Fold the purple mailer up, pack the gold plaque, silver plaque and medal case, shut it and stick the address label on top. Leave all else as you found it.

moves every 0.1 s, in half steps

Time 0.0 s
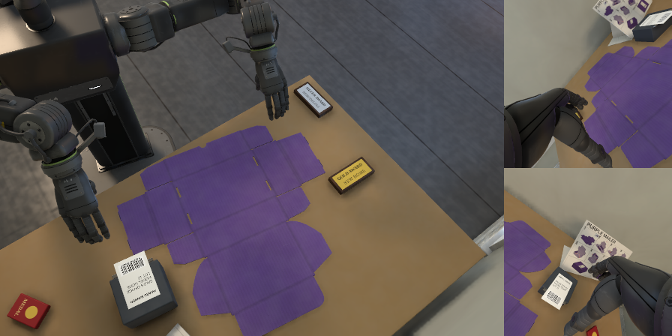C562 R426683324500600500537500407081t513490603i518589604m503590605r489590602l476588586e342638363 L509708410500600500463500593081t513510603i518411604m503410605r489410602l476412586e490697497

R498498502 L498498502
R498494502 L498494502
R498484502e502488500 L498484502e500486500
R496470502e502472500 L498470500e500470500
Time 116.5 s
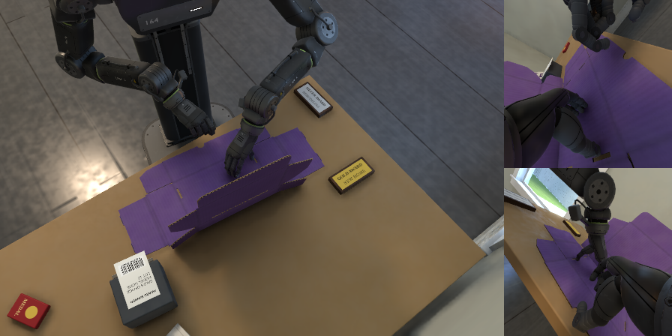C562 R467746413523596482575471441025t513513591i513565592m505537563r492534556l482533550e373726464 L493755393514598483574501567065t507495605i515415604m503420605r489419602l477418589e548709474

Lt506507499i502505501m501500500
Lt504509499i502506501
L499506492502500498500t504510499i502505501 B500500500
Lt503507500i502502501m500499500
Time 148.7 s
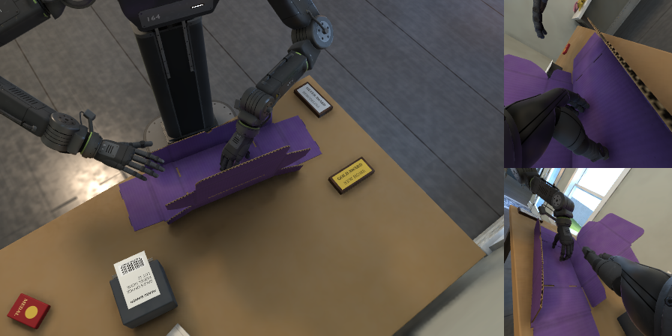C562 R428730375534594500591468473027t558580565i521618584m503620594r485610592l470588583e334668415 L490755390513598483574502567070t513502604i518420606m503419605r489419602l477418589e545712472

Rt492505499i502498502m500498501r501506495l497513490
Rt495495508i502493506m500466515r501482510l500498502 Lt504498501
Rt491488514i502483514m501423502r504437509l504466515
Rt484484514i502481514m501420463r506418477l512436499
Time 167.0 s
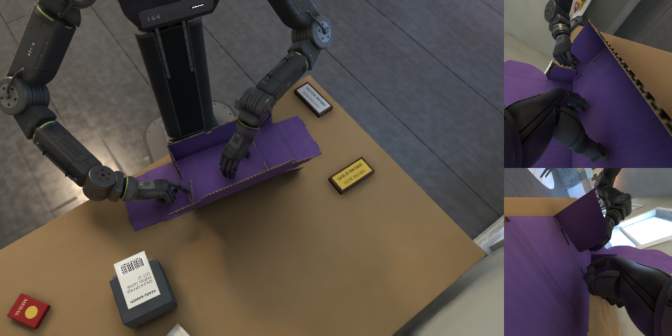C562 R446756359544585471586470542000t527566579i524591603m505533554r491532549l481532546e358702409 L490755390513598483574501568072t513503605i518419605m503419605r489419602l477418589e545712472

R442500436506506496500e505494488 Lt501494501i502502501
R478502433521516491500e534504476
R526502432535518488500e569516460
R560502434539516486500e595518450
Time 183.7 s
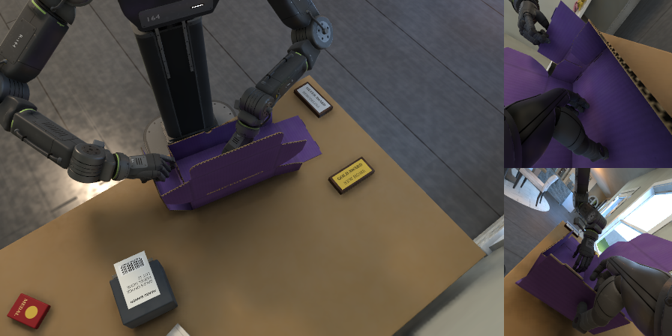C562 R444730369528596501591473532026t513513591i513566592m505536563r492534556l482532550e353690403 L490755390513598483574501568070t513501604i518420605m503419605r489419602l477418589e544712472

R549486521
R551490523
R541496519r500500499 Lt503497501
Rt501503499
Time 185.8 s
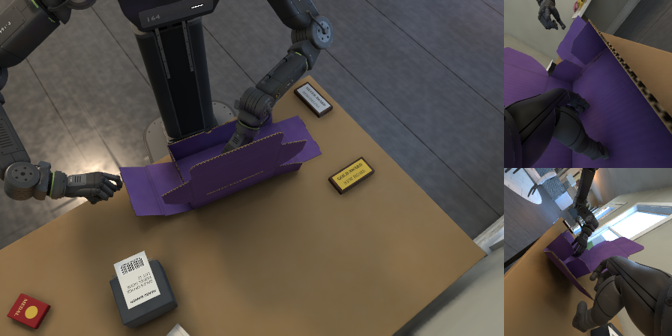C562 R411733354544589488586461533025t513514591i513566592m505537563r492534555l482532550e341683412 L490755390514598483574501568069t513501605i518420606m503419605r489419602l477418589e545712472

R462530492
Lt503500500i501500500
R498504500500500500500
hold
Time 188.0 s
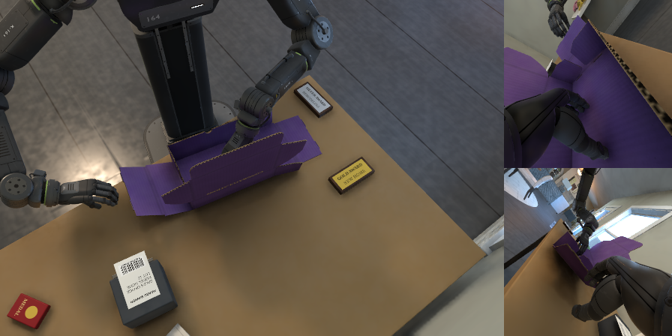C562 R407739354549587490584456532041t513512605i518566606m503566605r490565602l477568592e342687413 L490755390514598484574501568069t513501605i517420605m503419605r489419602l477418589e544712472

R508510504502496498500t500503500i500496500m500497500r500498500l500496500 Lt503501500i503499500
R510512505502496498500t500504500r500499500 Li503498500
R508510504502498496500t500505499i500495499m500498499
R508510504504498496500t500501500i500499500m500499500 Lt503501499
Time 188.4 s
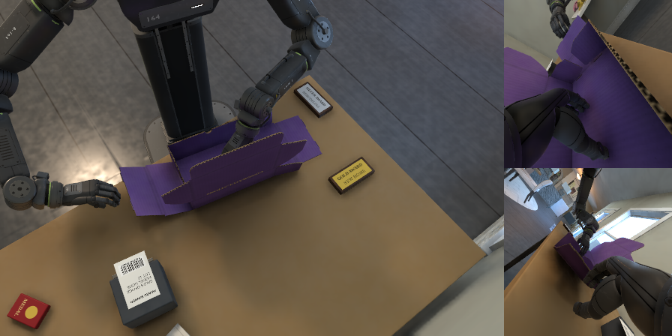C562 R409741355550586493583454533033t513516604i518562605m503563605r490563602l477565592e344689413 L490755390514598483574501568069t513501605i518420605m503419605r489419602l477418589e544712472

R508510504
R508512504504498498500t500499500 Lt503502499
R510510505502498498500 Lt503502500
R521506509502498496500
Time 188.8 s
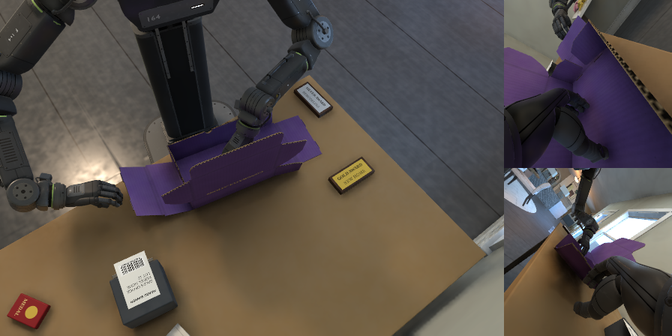C562 R410743356552585495582452533033t513516604i518562606m503562605r490563602l477565592e345691412 L490755390513598483574502568070t513501604i518419605m503419605r489419602l477418589e545712472

R535502516504500494500
R545500521504500492500 Li502498499
R549496521504500492500
R549490521503500490500m500501500e504506502
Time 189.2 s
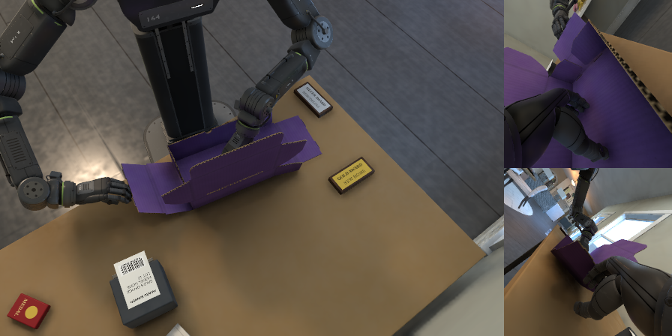C562 R415743359555584497580449532033t513516604i518562606m503562605r490563602l477565592e346694413 L490755390513598483574501568070t513501604i518420605m503419605r489419602l477418589e544712472

R549480521505500490500
R547474523505500488500
R547472521505500490500
R547472521505500490500
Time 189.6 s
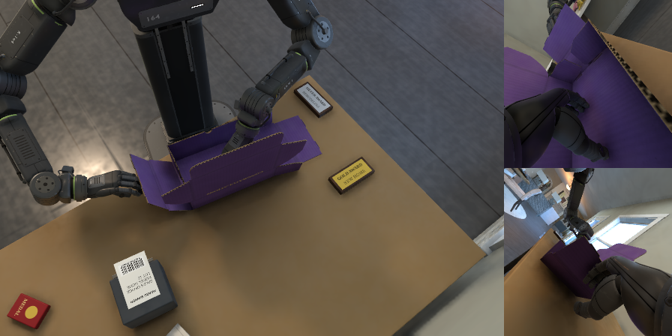C562 R424739363560580499576443530033t513516604i518562606m503562605r490563602l477565592e347694413 L490755390514598484574501568070t513502604i518419605m503419605r489419602l477418589e544711472

R547472521502500492500 Lt503501500i502498500
R547472521502500494500 Li502498501
R549472523502500494500
R562474528
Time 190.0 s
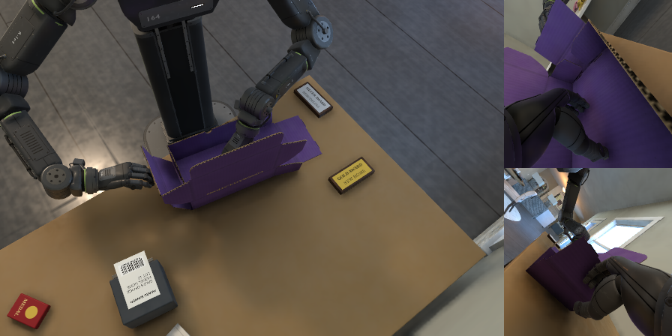C562 R433734366563578500574440529033t513516604i518562606m503562605r490563602l477565592e347695414 L490755390513598483574501568070t513501604i518419606m503419605r489419602l477418589e544711472

R576478535e511508491
R580492535502498500500 Lt503501501
R578506535502496500500 Li502497500
R568520528502494500500
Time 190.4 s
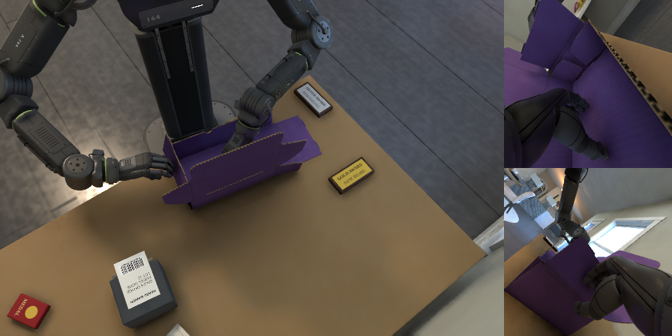C562 R445732372563577502574439529033t513516604i517561605m503563605r490563602l477565592e350697412 L490755390513598483574501568069t513501605i518420606m503419605r489419602l477418589e545712472

R557528524502492500500i500502500
R537528514 Li502497499
R518526507 Lt503502499
R500518498i501505500
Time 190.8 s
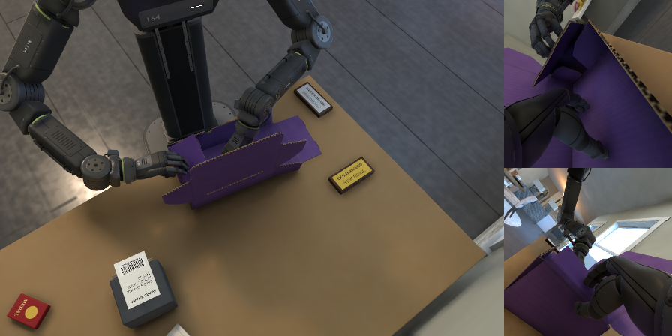C562 R452736375564577505572438531033t513516604i517560605m503563605r490563602l477565592e355702411 L490755390514598483574501568069t513501605i518420606m503419605r489419602l477418589e545712472

R487510491500498502500 Lt503502499i502496499
R479504487i501503500
R477502485i501500501 Lt502503499
R481508487i501496501m500499500
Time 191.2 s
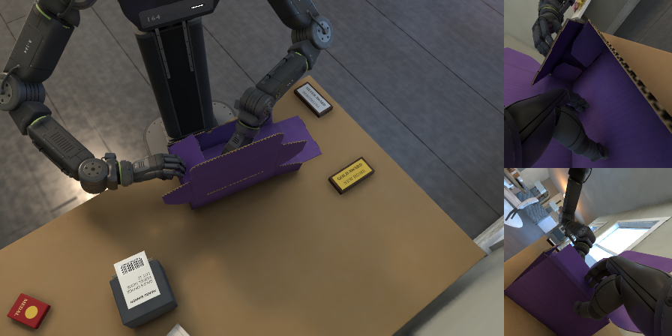C562 R450737374563577506572438532037t513516604i518569605m503563605r490563602l477565592e355701411 L490755390514598484574501568069t513501604i518419605m503419605r489419602l477418589e545712472

R489514491i500493500
R498516496500500504500i500491500 Lt503504500
R504518500498500506500i500489499
R508518502498500508500i500488499
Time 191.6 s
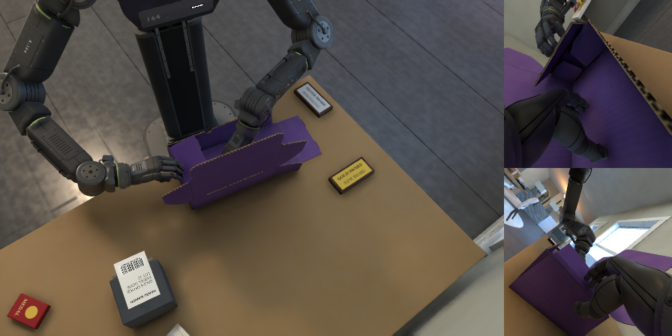C562 R449738373563578506572439532037t513516604i518568606m503563605r490563602l477565592e355702411 L490755390514598483574501568070t512501604i517419605m503419605r489419602l477418589e544712472

R512520505498500508500i499489498e502496494 Li502497499
R514520505498500508500i499490498
R514522505498500508500i499491499 Lt503505500
R516528505495500510500i500491499
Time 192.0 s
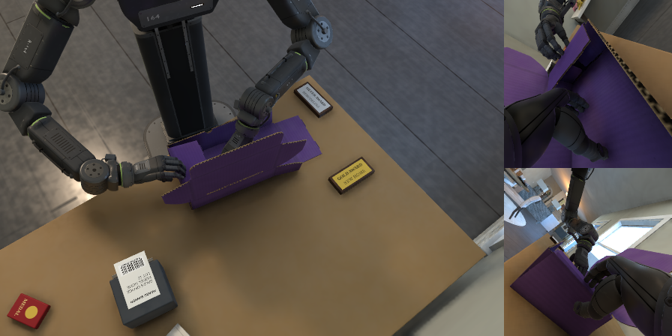C562 R450739374561579505574441532035t513516604i517564605m503563605r490563602l477565592e356701410 L490755390514598484574501568070t512501604i517419605m503419605r489419602l477418589e544712472

R518532505495500514500 Li503497500
R516530505495500514500i501490499m501497500 Lt504504499
Ri501489499m501496500
Rm501497500 Lt503502499
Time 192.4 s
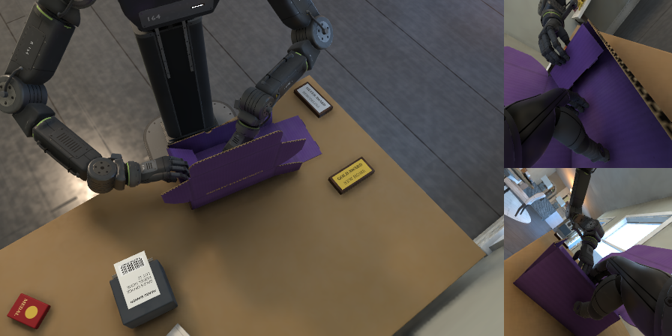C562 R452742375557582503576445534034t513516604i518562605m503563605r490563602l477565592e357702409 L490755390514598483574501568073t513504605i517418605m503419605r489419602l477418589e544712472

Li503499500
Ri500494500 Lt502501500
hold
Rm499500500 Lt502500500i502499501
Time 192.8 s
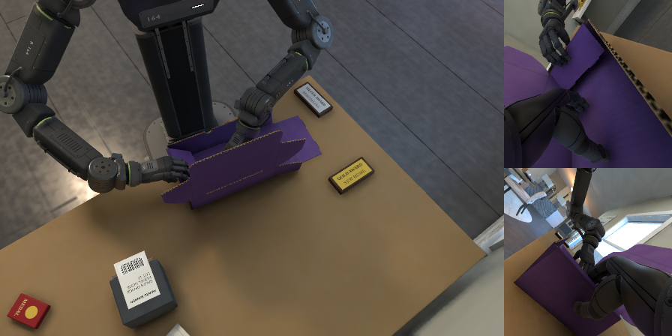C562 R453743375556583503577446534032t513516604i518560605m504561605r490563602l477565592e357701409 L490755390513598483574501568073t513504604i518418605m503419605r489419602l477418589e544712472

Ri499496499m499501500 Lt502500500
R500508498500498504500t500505500i499498500m499495500r500494500l500495500
R502510498499496510500t500510500i500499500r500489500l500489500 Lt502500500i502500500
R504512498497494516500t500508500i500499500m500499500r500494500l500492500 Lt502499501
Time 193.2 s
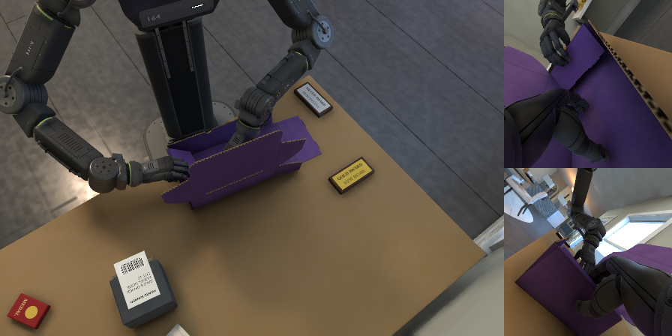C562 R453743375555584503578448535028t513520604i517560606m503560606r490558603l477559592e357701408 L490755390513598483574502568073t513504604i518418606m503419605r489419602l477418589e545712472

R502512500495496522500t500507499i500494499m501498499l500497500
R502514500490498527500t502518494i500487497m501494498r500495498l500499500 Li502500500
R502516500488500535500t503529487i499482494m500490496r500493498 Lt502498500
R502514500484500539500t503527488m500492497l500498499
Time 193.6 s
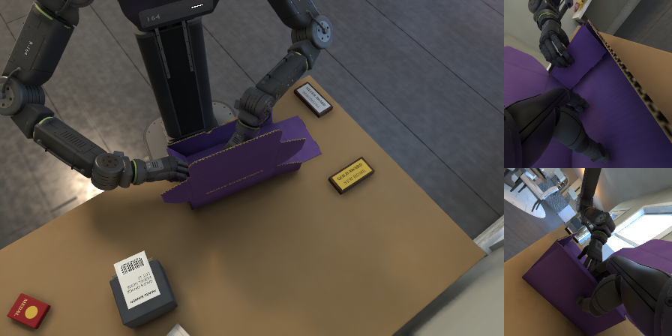C562 R453745375542591500584461539017t513526603i517555604m504556604r489556602l477556592e358698405 L490755390513598483574502568073t513504605i518419605m503419605r489419602l477418589e545712472

R502512500484500539500t503526489i500484495m500491498r501495499l501496499 Li502500500
R500512500486500531500r501495499l500498500 Lt501497500
R498512498493500520500t504526489i500484496 Lt502497501
Rt504526488l500499500
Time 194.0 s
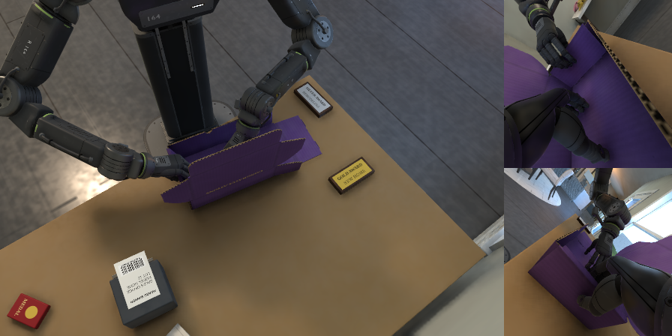C562 R453745375526596492589479541014t513527603i518553604m503553604r490553601l477553591e359694401 L490755390513598483574502568073t513504604i518418605m503419605r489419602l477418589e544712472

Lt502497501i502502500
hold
Rt503524489i499486495m500495499 Lt501496500
R496512498500500504500
R496508498498500508500t503526488i500485495m500494499r500496499 Li502503501
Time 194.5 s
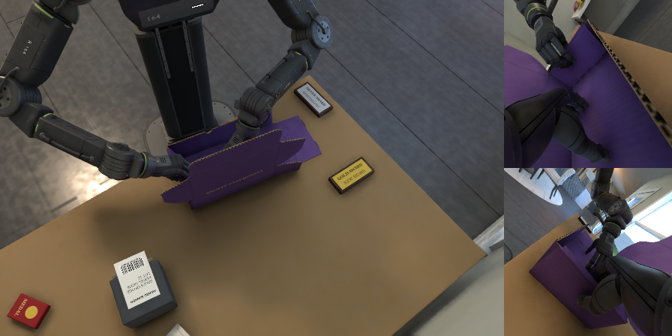C562 R453745375524597492589481542013t513527603i517553604m503553604r490553601l477552591e359694401 L490755390514598484574501568073t513503604i517418604m503419605r489419602l477418589e544712472

R496502498497502510500 Lt502496501
R494502496497502510500m501494498
R494502496t503526487i499485494 Lt502495501i502504501
R494502498 Lt501495501i502504501
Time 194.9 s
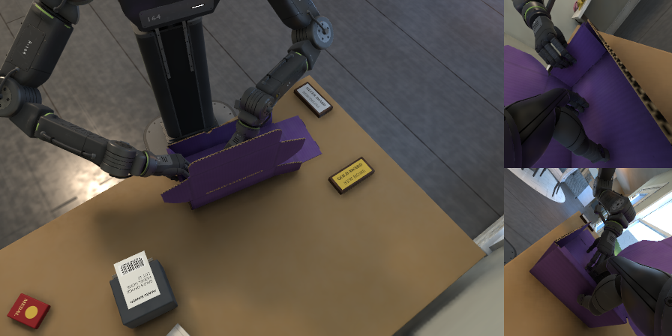C562 R453744375520597490590485542013t513528603i518553605m504553604r489553602l477552591e359693400 L490755390514598484574501568073t513503604i518418605m503419605r489419602l477418589e544712472

R494500498500500502500 Li502504502
Lt501494501i502505502
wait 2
R494498498 Li502505501
hold
R496496498 Lt501493501
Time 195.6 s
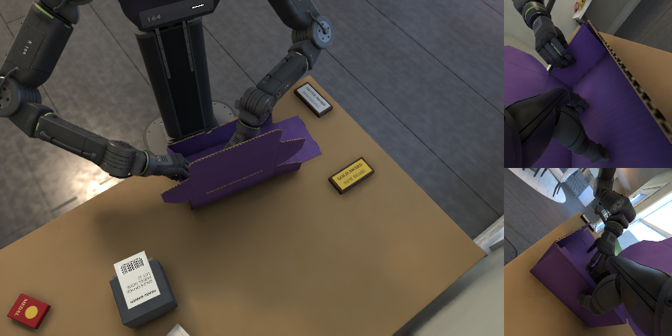C562 R452744375520597490590486542013t513528603i517553604m504554604r489553602l477552591e359693400 L490755390513598483574502568072t513503604i518418606m503419605r489419602l477418589e545712472

hold
R496494498 Li502506500
hold
Rt503527487i500481494m500490498r501495498 Lt500492501
R496494498 Lt500492502
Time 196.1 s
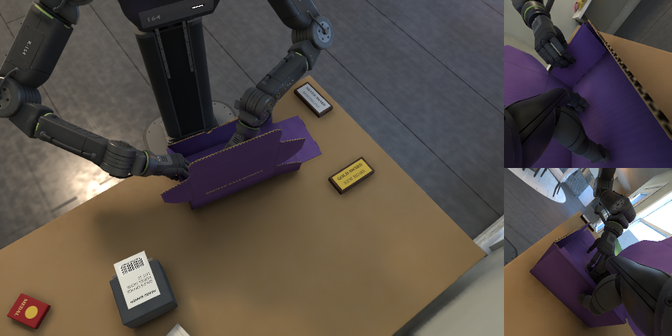C562 R452744375520598490590486542013t513528603i517553605m504554605r490553602l477552591e359693400 L490755390513598484574501568073t513504604i518418605m503419605r489419602l477418589e544712472

Lt500491502
hold
Lt500491501i501507501
R494496498 Li501507502
R494498498t501515495i499490497m500495498r500498500 Lt500491501
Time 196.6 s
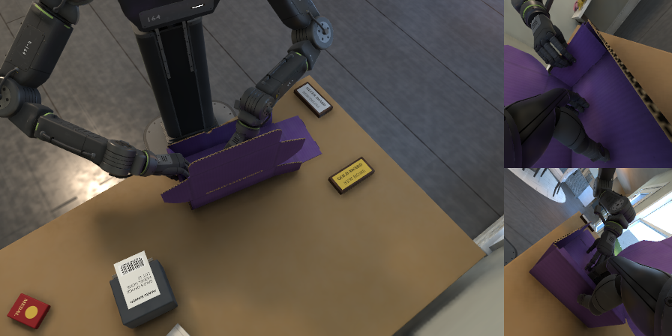C562 R452744375520597490590486542012t513528603i518553606m503553606r490552601l477552591e359693400 L490755390513598484574501568072t513503605i518418605m503419605r489419602l477418589e544712472

R494500498t500499500i500499500m500499500r500500501 Lt500490501
R494504498i500501500m500501500r500501500l500501500
R494508498i500499500r500500499 Li501508501
R496518498m500499499
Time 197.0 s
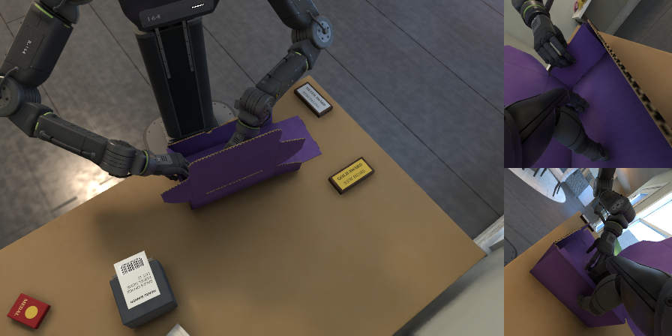C562 R452744375520597490590486542017t513526604i518556606m503555606r490554602l477553591e359693400 L490755390513598484574501568072t513503605i517418605m503419605r489419602l477418589e544712472

R496528498t499499501i500496499m500497499r500501500
R496538498t500504500i500493498m500496499l500496500e506508502 Li502509501
R496542496t501510497i500490497m500494498e506508502
R494536496t501514496i499489497m500493498r500499500l500500501
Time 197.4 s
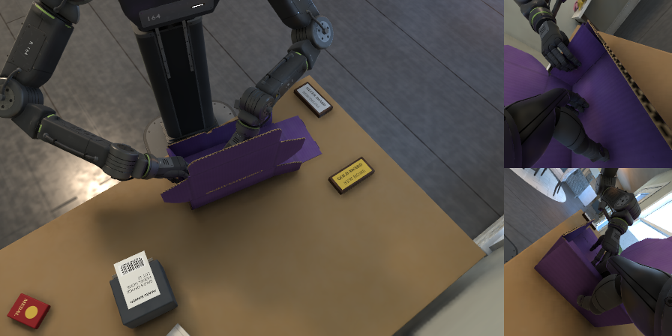C562 R453749375520597490590486542014t513528604i518554606m503554605r490555602l477552592e360694400 L490755390514598484573501568072t513503605i517418605m503419605r489419602l477418589e544712472

R494526496t501511496i499491497m501495498l501499500
Rl501497499 Li502510501
R496516498t502508498i500492498r500499500
Rt502510498i500491498m500495499
Rt502513496i500490497m500494498r500498500
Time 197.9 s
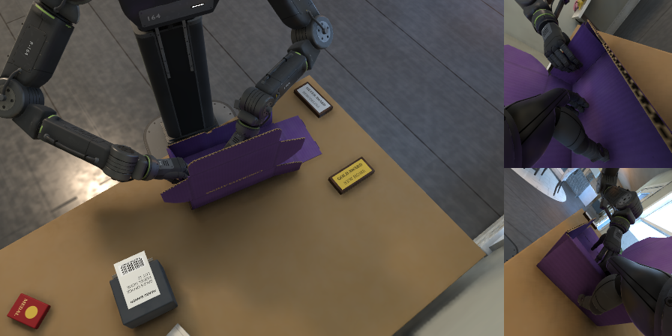C562 R452750375520597490590486542012t512529603i518553605m504553605r490554602l477552592e360694400 L490755390514598484573501568072t512503605i517418605m503419605r489419602l477418589e544712472

Rt503517494i499488496r500498499 Li502511502
Rt504526488i499483494m500491497r500496499
R496512498t504527487i499483493m500491497
Ri500483493l501497499
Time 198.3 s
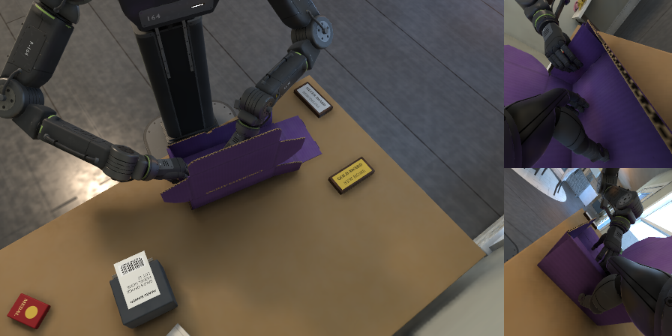C562 R452750375520597489590486542009t512530603i517551605m503552605r490553602l477552592e360694400 L490755390513598483573501568072t512503605i517418605m503419605r489419602l477418589e544712472

R498510498r500497499
R498508498 Li502511501
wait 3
R498506500
Lt501490500i502512501
hold
Li502512502
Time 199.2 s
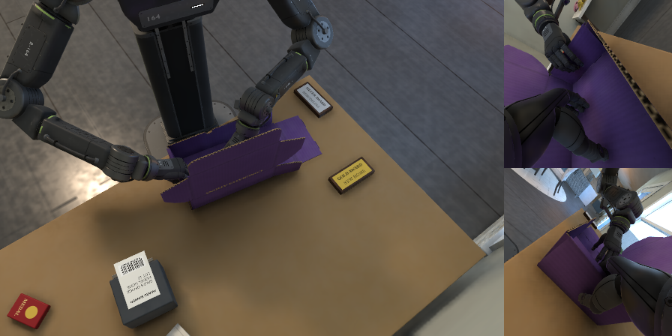C562 R452750374520597490590486542008t513530603i519551605m503552605r490552602l477552591e360694400 L490755390513598483574502568070t512501604i518419605m503419605r489419602l477418589e544712472

hold
Lt502492501
Lt502493501
Lt502494501
R496504500
R496502500
Lt502495502
R498500500 Lt503495502i501511501
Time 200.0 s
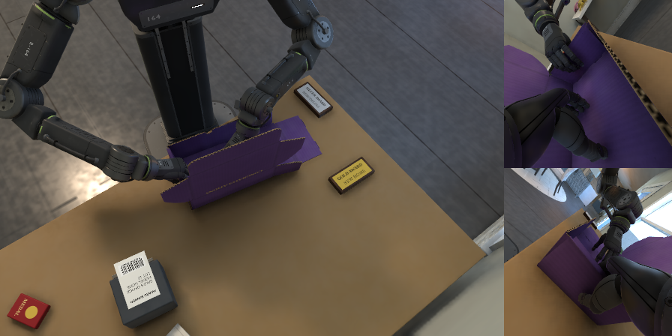C562 R452750374520597490590486542008t513531603i519551605m503552605r490552602l477552591e360694400 L490755390513598483574502568069t512501604i518420606m503419605r489419602l477418589e544712472

hold
hold
Lt503496500
Rt505526487r501496499l501497499 Li501510500
hold
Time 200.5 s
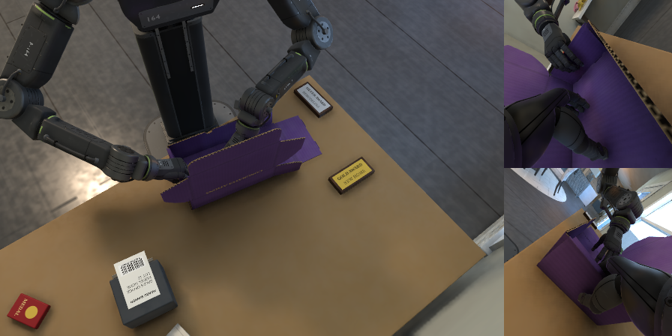C562 R452750374520598490590486542008t513530603i519551605m503552605r490552602l477552591e360694400 L490755390513598483574502568069t512501605i518420605m503419605r489419602l477418589e544712472

hold
R496498500 Lt503496500i501510501
hold
R496496500
Lt504497501
hold
R498496500 Li501510502
Li501509502
hold
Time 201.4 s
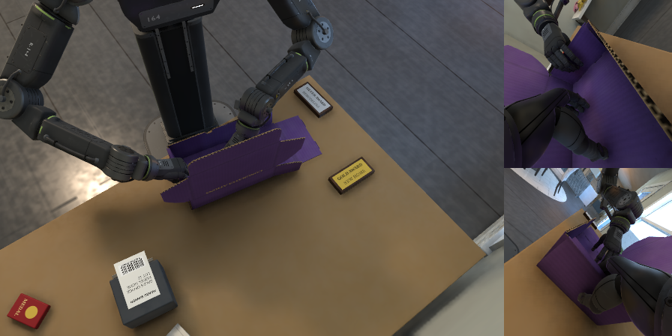C562 R452750374519598490590486542008t513530603i519551605m503552605r490552602l478552591e360694400 L490755390513598483574502567069t512501605i518420606m503419605r489419602l477418589e544712472

Lt504498501
hold
Rt504521491i497487495m500494498l501498500
R496498500500502498500t503517493i497489496m500495498 Li500508501
R496502500502502496500t503514495i498491497m500496499r500497499 Lt504499500
R496504498502502494500t503512496i500492498m501497499
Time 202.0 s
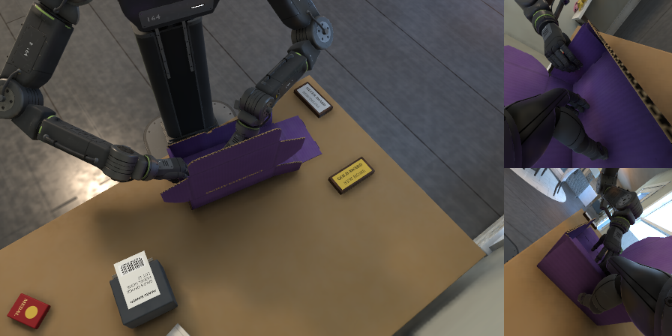C562 R452750375520597490590486542009t513530603i517552605m503552605r490552602l478552592e360694400 L490755390513598483574502567069t512501605i518420606m503419605r489419602l477418589e544712472

R496510498t503510496i500493498 Lt505499500
R496518498t503510497r500497499 Lt505500500
R496526498t503509497
R496534498502500500500t503512496i500492498m500496499
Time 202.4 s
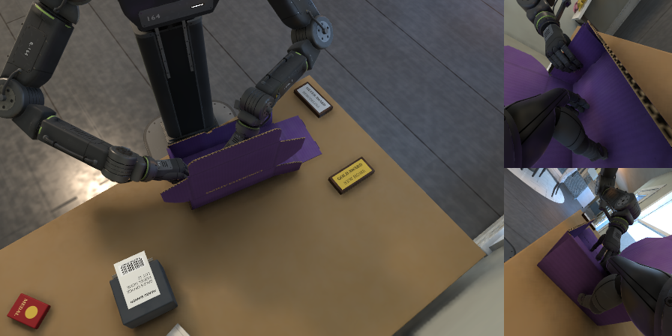C562 R452750375523597491589483541010t513530603i517552605m504552605r490552602l478553592e360695401 L490755390513598483574502567069t512501605i517420606m503419605r489419602l477418589e544712472

R496538498t503514495i500491497 Li501508500
R496532498t503516494i500490497m500495498 Lt506501500
R496530498t502517494i500489496m500494498r500498499l499500500
R498532498t502517494i500489496 Li501507501
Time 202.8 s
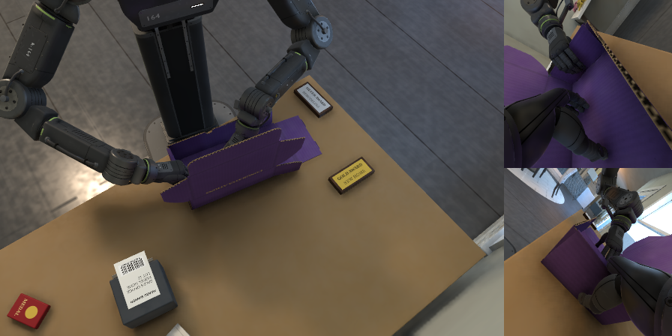C562 R452753374523597491589483542008t513531603i517551605m504552605r490552602l478553592e361696401 L490755390514598483574501567069t511501604i517419605m503419605r489419602l477418589e544712472

R498536498t502517493m500495498l499499500 Lt507501500
R498540500
R498542500t502515494r500499500 Lt507502500i502508501
Lt508502500i502508502
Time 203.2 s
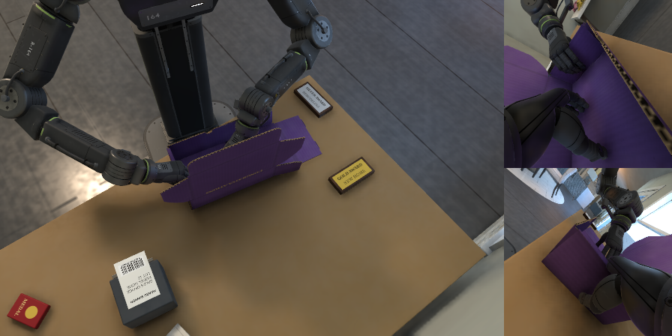C562 R452753374523597491589482542007t513532602i517550605m503551605r490553602l477554592e361696401 L490755390514598483574501567069t511501604i517419605m503419605r489419602l477418589e544712472

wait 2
Lt508502500i503508501
Lt509502500
R500540498t503518492i500488495m500494497r500498499
R498532498t504524488i500485494m500492497r500497499l500498500
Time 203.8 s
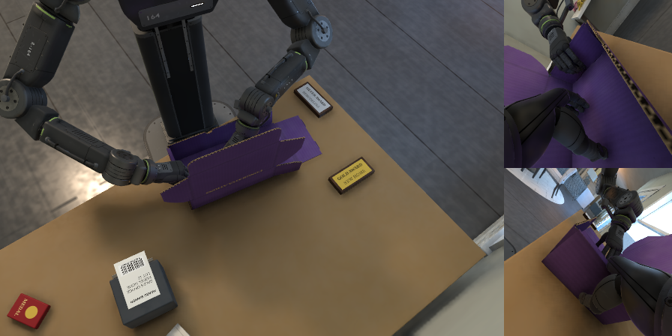C562 R452753374523597492589482542006t513532602i517550605m503551604r490552601l477554592e361697401 L490755390514598483574501568069t512501604i517419605m503419605r489419602l477418589e544712472

R498524498498502504500t504525488i500484494
R498516498
R500508500498502504500l500497499
R500502500498502504500 Lt509501500i502508501
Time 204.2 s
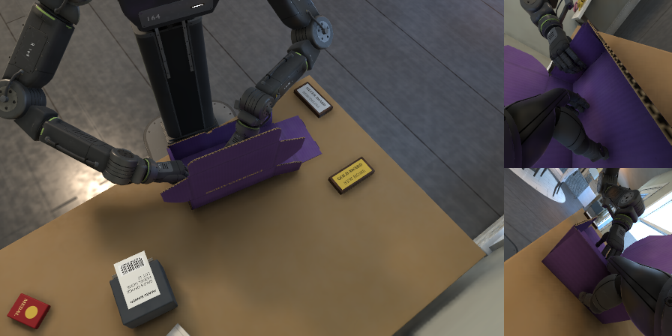C562 R452753374521597491590485542005t513533602i518550605m503551605r490552601l477553592e361696401 L490755390513598483574502567070t513502604i518420605m503419605r489419602l477418589e544712472

R500494500498502504500
R498494500
R498494500
R498494500500500500500 Lt507500500i501507501
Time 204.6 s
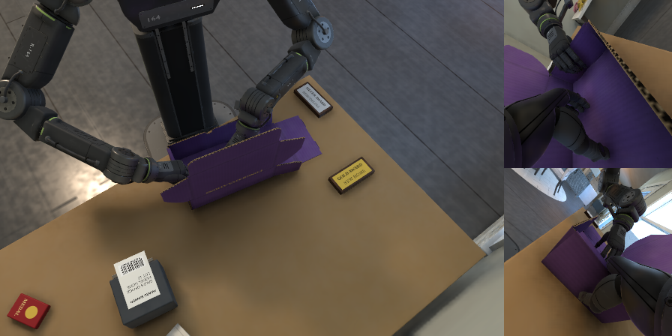C562 R452752374520598490590486542005t513533603i518550605m503551605r490552602l477553591e360695401 L490755389513598483574502567070t514502604i519420605m503419605r489419602l477418589e545712472

Rt503526486i498481492m501489496r500497499
R498492500 Li500506501
R498492500
hold
R496492500t502528485l501499500 Lt506500501
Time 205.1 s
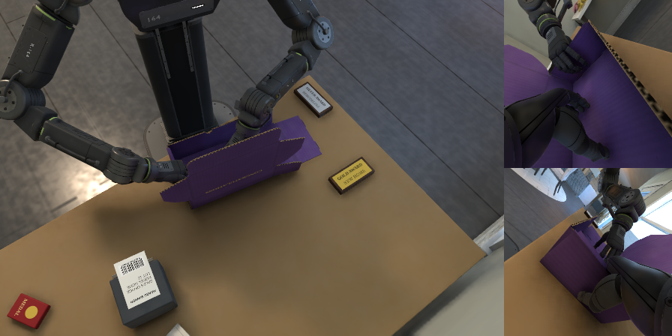C562 R452752374520598490590486541004t515532603i525548605m504549605r489551601l477552591e360695401 L490755389513598483574502567070t514502604i519420605m503419605r489419602l477418589e545712472

hold
Ri491482491 Lt506499500i499506501
Lt506500500
Ri492480490l500499500
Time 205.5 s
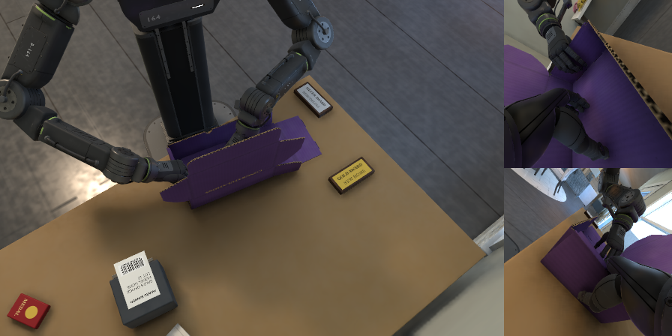C562 R452752374520598490590486542004t514533603i522549605m504550606r489551601l478552592e360695401 L490755390513598483574501567070t513501605i518420605m503419605r489419602l477418589e544711472

Lt506500500
Li499506501
R500496498i497481490m500490494r501497499l502499500 Lt506501500
R500504498500500498500
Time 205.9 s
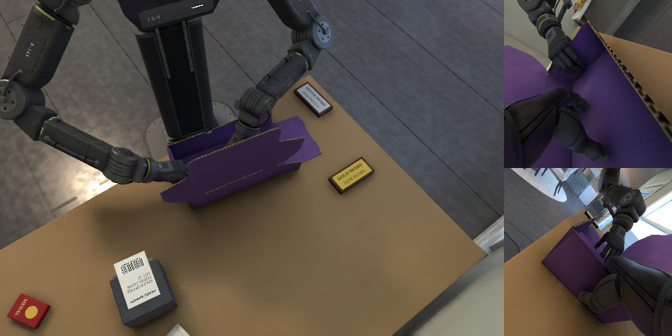C562 R452752374520598490590486542004t513533603i517549605m503550605r490551601l478553592e360695401 L490755390513598483574501567070t513501605i517420606m503419605r489419602l477418589e544711472

R500510500500502496500 Lt506501500
R500516500502502494500i500482492r500498500l500499500
R500520498
R500524498i501483493l499499500 Lt506502500
